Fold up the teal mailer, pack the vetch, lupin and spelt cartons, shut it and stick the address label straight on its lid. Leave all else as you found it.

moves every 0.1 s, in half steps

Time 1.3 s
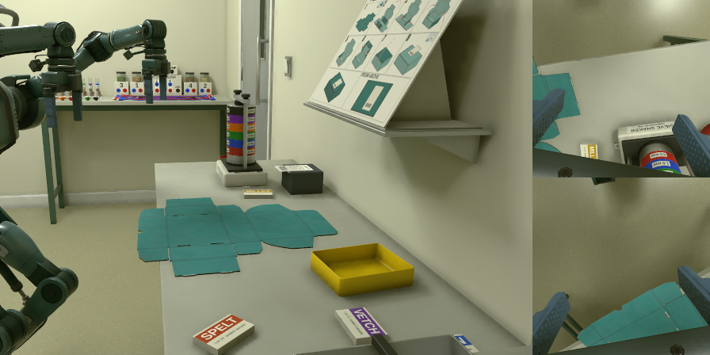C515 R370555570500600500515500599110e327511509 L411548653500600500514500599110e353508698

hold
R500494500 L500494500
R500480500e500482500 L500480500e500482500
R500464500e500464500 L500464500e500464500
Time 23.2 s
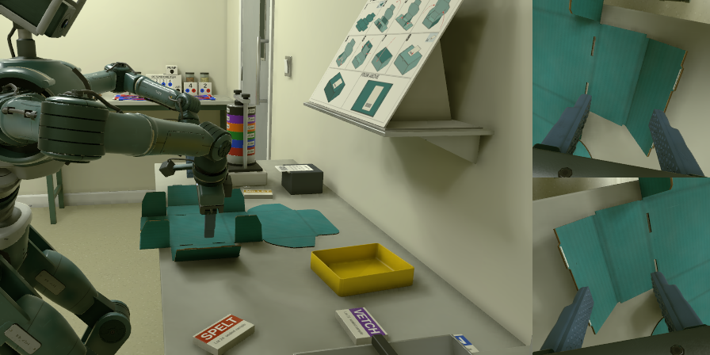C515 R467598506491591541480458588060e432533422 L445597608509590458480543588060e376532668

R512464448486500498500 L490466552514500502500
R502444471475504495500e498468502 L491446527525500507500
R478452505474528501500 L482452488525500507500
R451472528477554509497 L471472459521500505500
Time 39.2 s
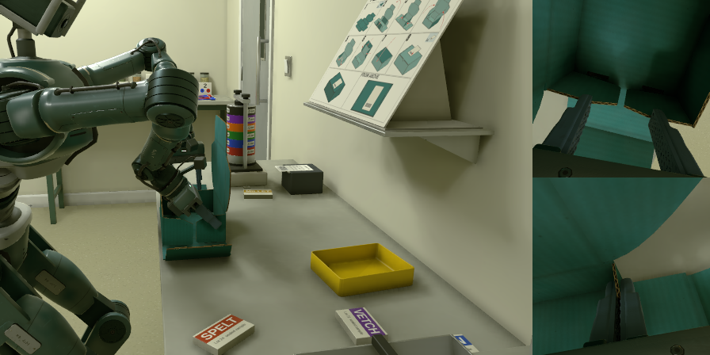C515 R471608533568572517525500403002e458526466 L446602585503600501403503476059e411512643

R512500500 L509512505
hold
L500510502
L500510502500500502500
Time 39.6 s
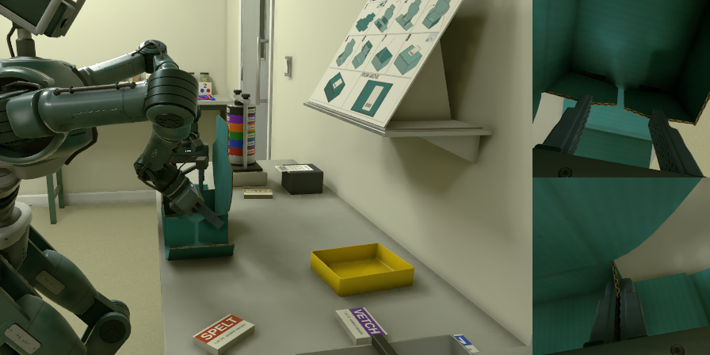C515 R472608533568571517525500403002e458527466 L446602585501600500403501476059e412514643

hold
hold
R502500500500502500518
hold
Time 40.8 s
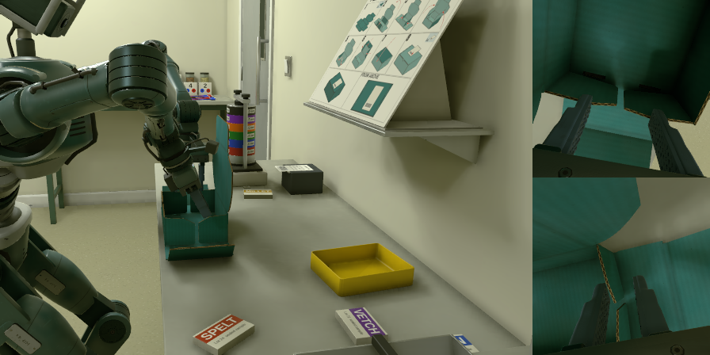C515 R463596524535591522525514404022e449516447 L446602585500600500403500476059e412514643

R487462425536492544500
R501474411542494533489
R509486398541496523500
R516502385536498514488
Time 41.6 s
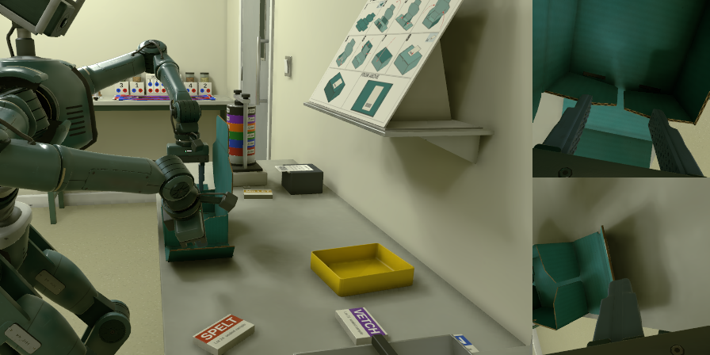C515 R467601488515578561520558421000e404540407 L446602585500600500403500476059e412514643

R499594504506502499500
R499560508504500500500e523502509
R500528504502500500500e511504505
Re502502502
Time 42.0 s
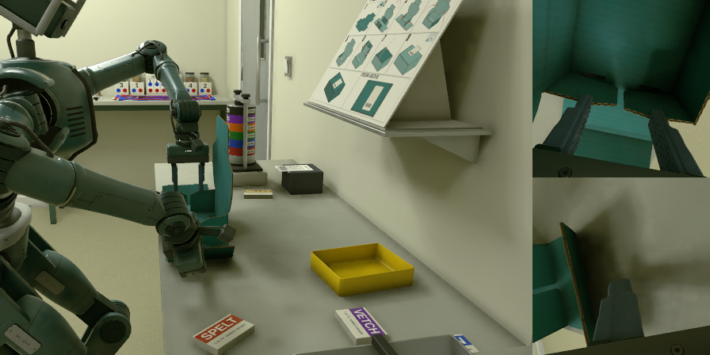C515 R467615489516575564519561423000e409540408 L446602585500600500403500476059e412514643

hold
R500500502
R497502510502500500500
R493506537504500501500
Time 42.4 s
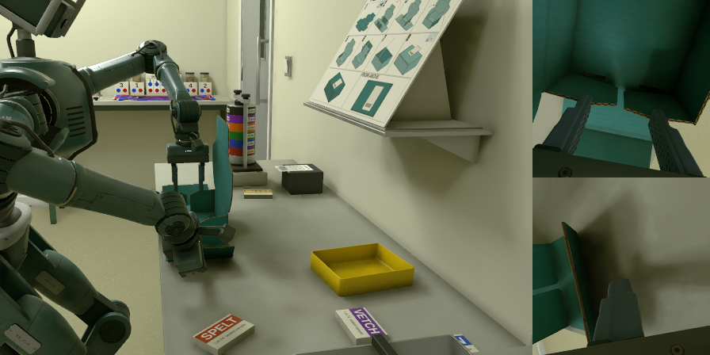C515 R466615491516575565519562424000e409540408 L446602585500600500403500476059e412514643

R488510562506500503500e536504514 Le504504498
R485508570
R485500560502500500513
R493482537502500500500
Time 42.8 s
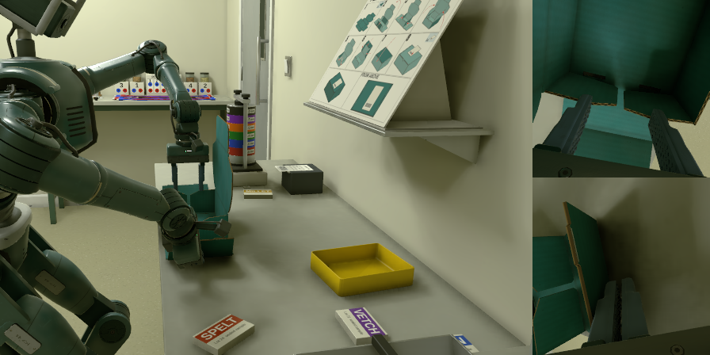C515 R463616504515573567519564426008e417540412 L446602585500600500403500476059e412514643

R496470519504500501523
R496460519508500501500
R495458527510500503517
R492464535510500503500
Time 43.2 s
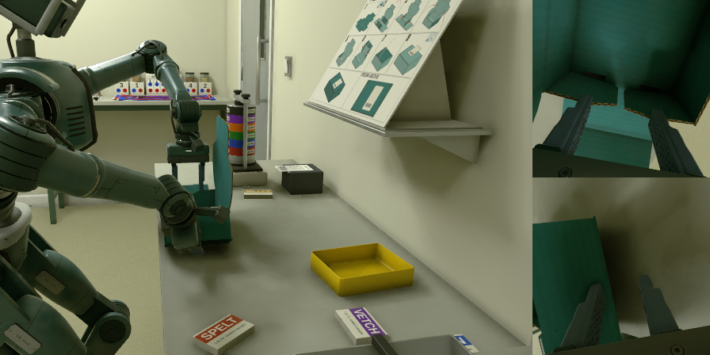C515 R462608508514569571517568429038e416540411 L446602585500600500403500476059e412514643

R493472537508500503500
R495484525
hold
hold
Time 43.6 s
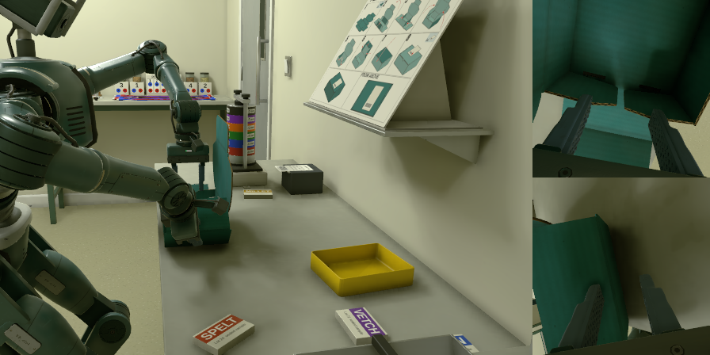C515 R461605512514568572517571431038e417539412 L446602585500600500403500476059e412514643

hold
hold
R496494519500500500508
R493486539500500500514
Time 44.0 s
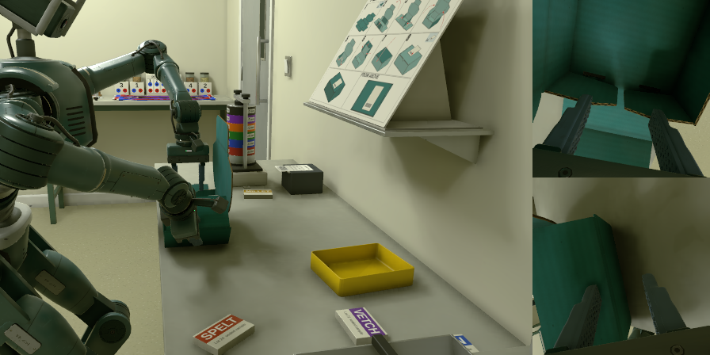C515 R461604514514567573517571431048e418539412 L446602585500600500403500476059e412514643

R490484552
R490488550500500500504
R490490550498500498500
R490490550496500499504
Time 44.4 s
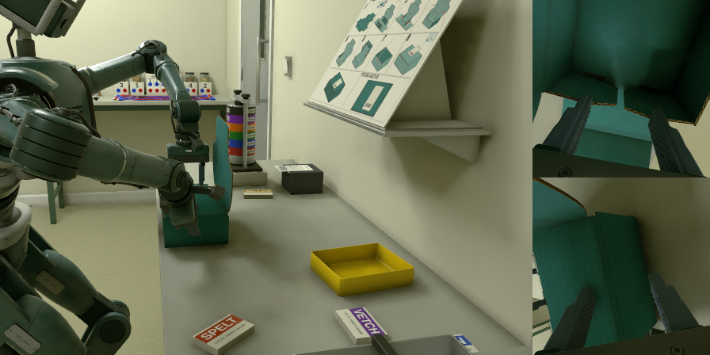C515 R458601524514568572518570431059e426538417 L446602585500600500403500476059e412514643

R492490545496500499500
R493496537494500499503
R494516529488500498500
R495536523481500496495
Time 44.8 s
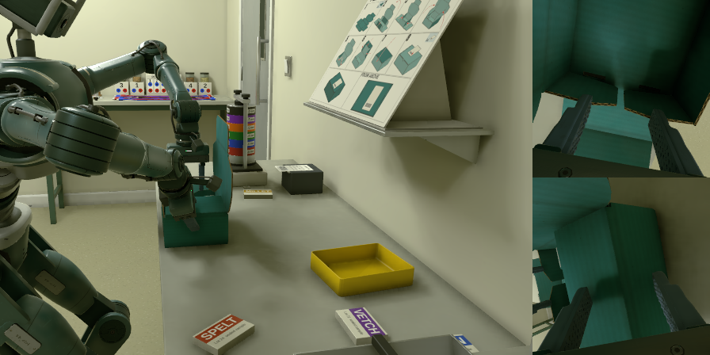C515 R456602531515572567519565426063e434537423 L446602585500600500403500476059e412514643

R500544514473500497500e548502546
R501542506467498496489e549492550
R502536500463498497500e547486553
R503532496461498497495e546484561
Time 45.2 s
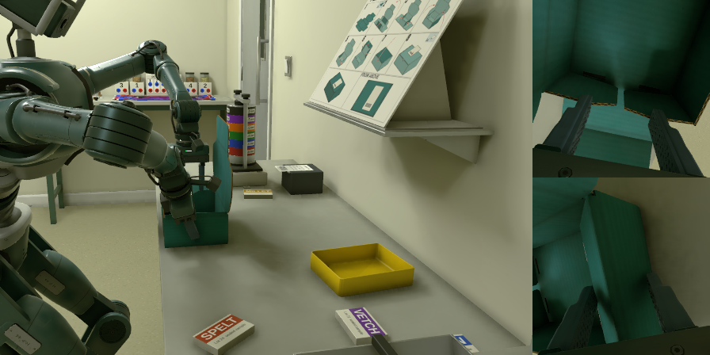C515 R456610533516586549521545414047e444537434 L446602585500600500403500476059e412514643

R503528496461498497500
R502522498461498497497
R502520498459498497500
R502514498461498497500
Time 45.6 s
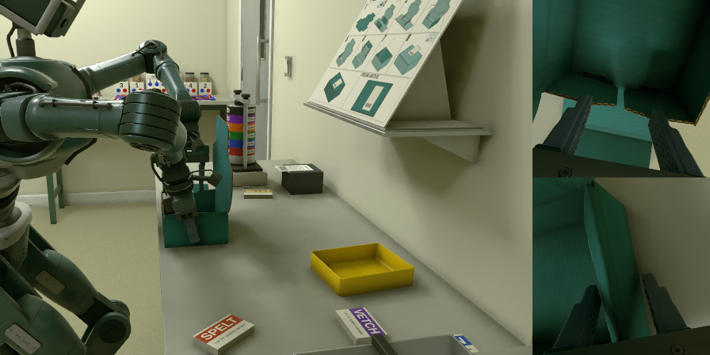C515 R456615532518595523524519405044e453534448 L446602585500600500403500476059e412514643

R502510498463500497500
R502506498468500498486
R501504494478500499500
R504504487490500499482e502492514
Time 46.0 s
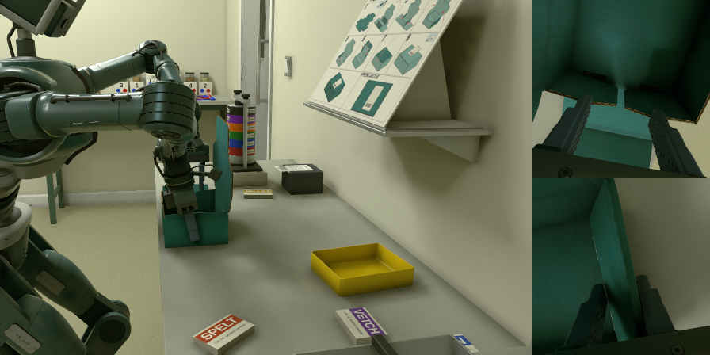C515 R456615531520598505524500403028e457531460 L446602585500600500403500476059e412514643

R504504485e498492496
R503502490500500500490
R502502488500500500490
R502504488500500500492
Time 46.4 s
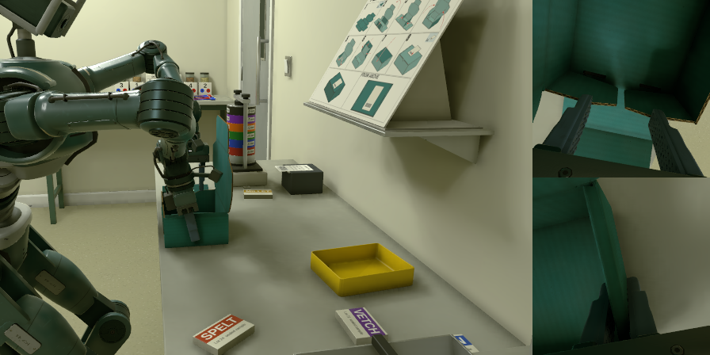C515 R457616529521598506524501403012e457530459 L446602585500600500403500476059e412514643

R503504490
R501502494498500502496
hold
R500502496498498500495
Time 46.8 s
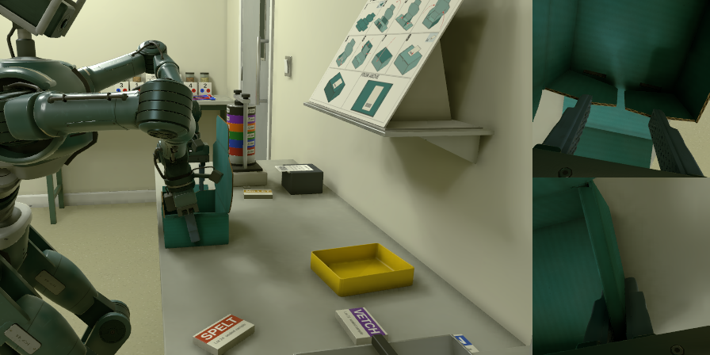C515 R457616529520598505524500403009e456530458 L446602585500600500403500476059e412514643

R500502496498498500495
R500500498
R500498498
R500494498
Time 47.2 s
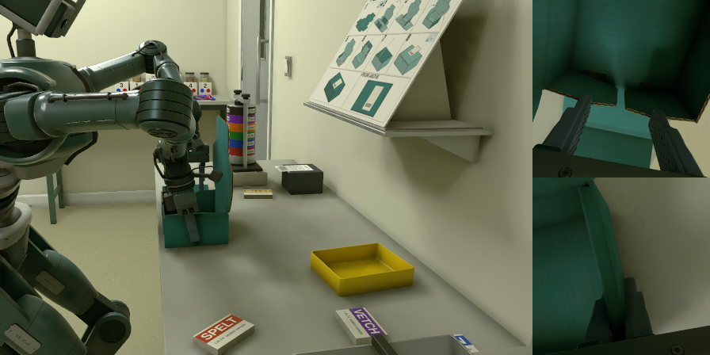C515 R457615528521598505524500403008e457530458 L446602585500600500403500476059e412514643

hold
hold
hold
R500504498502500502509
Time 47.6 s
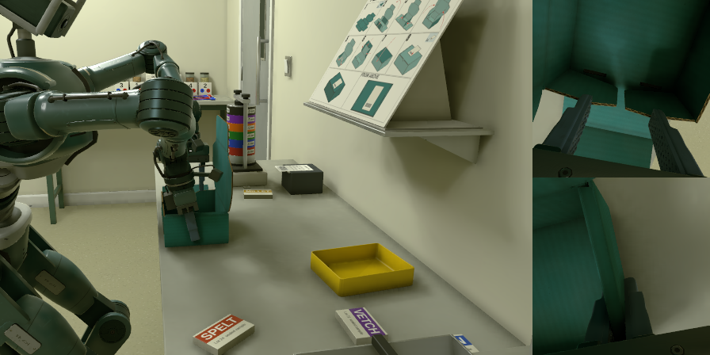C515 R457615528521598504524499403008e457529459 L446602585500600500403500476059e412514643

R500506498
R500508498
R500508498500498500509
hold
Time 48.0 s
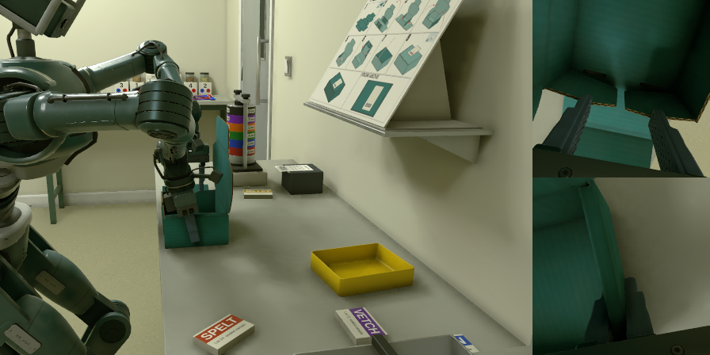C515 R457616528521598505524500403009e456530458 L446602585500600500403500476059e412514643

hold
R500504498 L498490502
R502502498 L499468504500496500490
R505500489 L504448516491470493500
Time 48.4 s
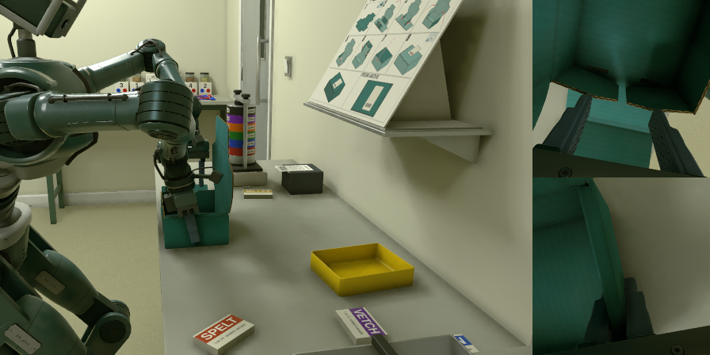C515 R457616528521598505525500403009e456530458 L446598586501600499404500473055e411513643

R509500479 L506442530480442488479
R519500461 L507452541472424485500
R527500446 L504472546466418488486e410508566
R534500435 L498490551463416491500e402542571
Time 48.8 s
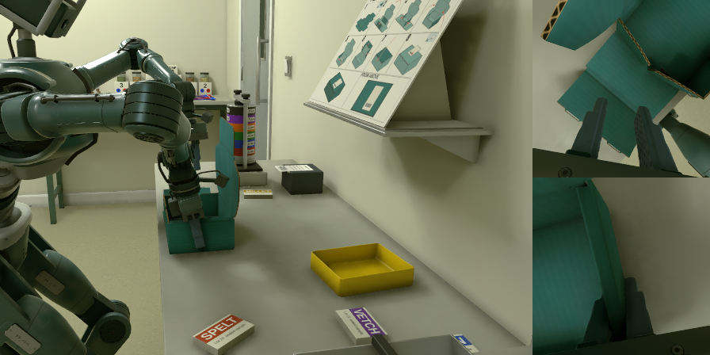C515 R462616519520598505525500403009e453530449 L447590595516597482432497426027e394512656

R532500437 L492504551459416495487e398568569
R524500453 L488516552456420500500e394570558
R514500470 L490522546452420502489e397572543
R508502485 L494534531450422506500
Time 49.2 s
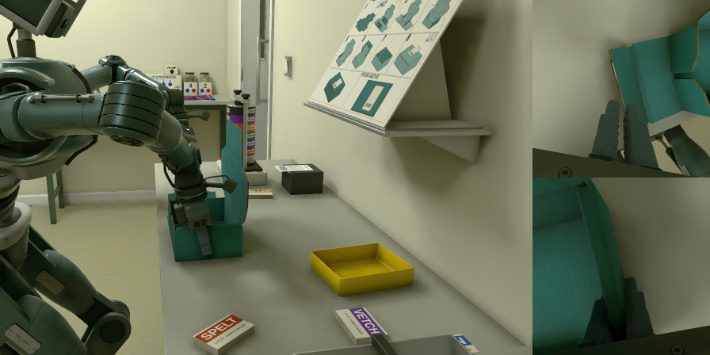C515 R467616510521598505525500403009e448530440 L445593605532588465484469406005e372526669

R503504496 L496550517449428508493
L499576504453444508500e463552509
R500504500 L501590496462462505500
L501582494476480503500
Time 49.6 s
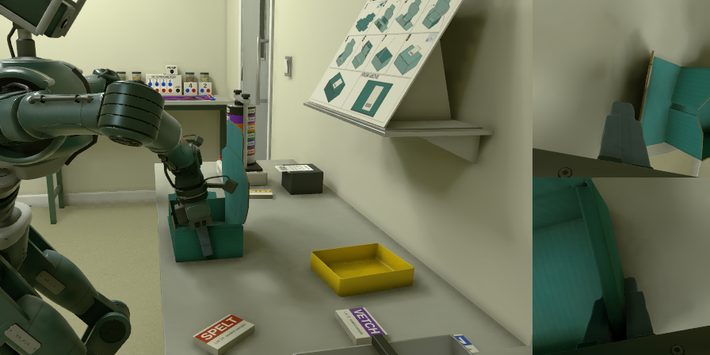C515 R467616510521598506525500403009e447530439 L445609605543577453519441421000e364537671

L501558492488494500500
L501530496
hold
hold
hold
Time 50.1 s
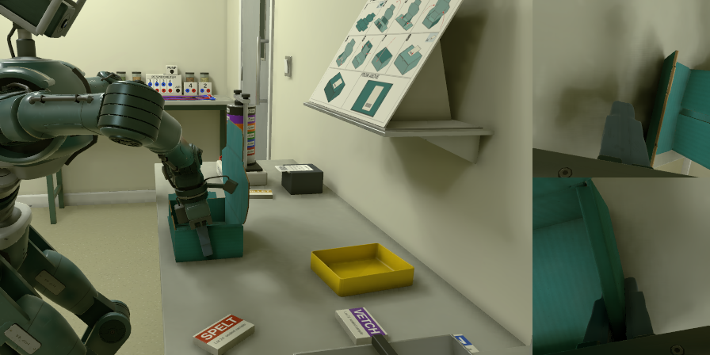C515 R467616510521598506525500403009e447530439 L445615605544575451519439423000e366539670

L500478502508506499500
L500454502518514498510
L501434494531530492507
L504430483543546489512
